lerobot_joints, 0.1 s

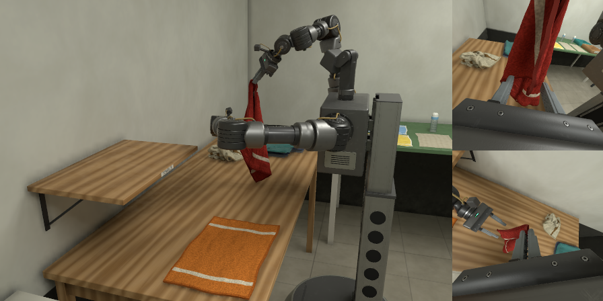R joints 167 2 -112 104 -69 32 -27, 454 -58 524, 63 -13 -76, 38 -80 45, 4. L joints 97 37 -100 106 -15 34 81, 488 6 288, -21 -92 -34, -97 23 0, 55. Torso joints 694. Base. Camera -24 1668 765, 32 -89 -31, -94 -34 -2
{"right_j1.pos": 166.7, "right_j2.pos": 2.3, "right_j3.pos": -111.8, "right_j4.pos": 104.4, "right_j5.pos": -69.5, "right_j6.pos": 32.2, "right_j7.pos": -27.3, "right_grip.pos": 4, "left_j1.pos": 96.9, "left_j2.pos": 37.2, "left_j3.pos": -99.6, "left_j4.pos": 105.8, "left_j5.pos": -14.7, "left_j6.pos": 33.9, "left_j7.pos": 81.1, "left_grip.pos": 50, "t1.pos": 693.7, "forward.pos": 0.0, "left.pos": 0.0, "turn_left.pos": 0.0}

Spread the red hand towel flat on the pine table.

{"right_j1.pos": 166.7, "right_j2.pos": 2.3, "right_j3.pos": -111.8, "right_j4.pos": 104.4, "right_j5.pos": -69.5, "right_j6.pos": 32.3, "right_j7.pos": -27.4, "right_grip.pos": 2, "left_j1.pos": 96.9, "left_j2.pos": 37.3, "left_j3.pos": -99.6, "left_j4.pos": 105.8, "left_j5.pos": -14.7, "left_j6.pos": 33.9, "left_j7.pos": 81.1, "left_grip.pos": 41, "t1.pos": 693.8, "forward.pos": 0.0, "left.pos": 0.0, "turn_left.pos": 0.0}
